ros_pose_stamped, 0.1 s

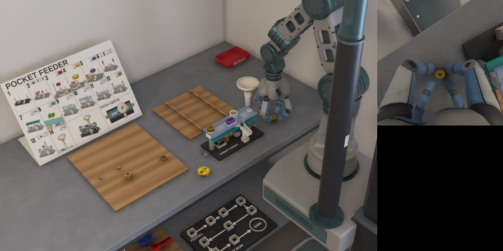R 416 -122 30, 0 0 -100, 97 26 0, 42, tips 0 -31 157, 30 0 157, 0 31 157, -30 0 157. Base. Camera -590 934 1148, 65 -44 -62, -61 -79 -8
pose: {position: {x: 0.4160, y: -0.1219, z: 0.0300}, orientation: {x: -0.608, y: -0.794, z: 0.002, w: 0.000}}
gripper: {position: 0.0424}
thumb: {thumb_x: 0.0000, thumb_y: -0.0307, thumb_z: 0.1570}
index: {index_x: 0.0303, index_y: 0.0000, index_z: 0.1569}
middle: {middle_x: 0.0000, middle_y: 0.0307, middle_z: 0.1574}
ring: {ring_x: -0.0305, ring_y: 0.0000, ring_z: 0.1572}
base: {forward: 0.0000, left: 0.0000, turn_left: 0.000}

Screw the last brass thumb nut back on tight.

pose: {position: {x: 0.4160, y: -0.1219, z: 0.0200}, orientation: {x: -0.608, y: -0.794, z: 0.001, w: -0.001}}
index: {index_x: 0.0304, index_y: 0.0000, index_z: 0.1569}
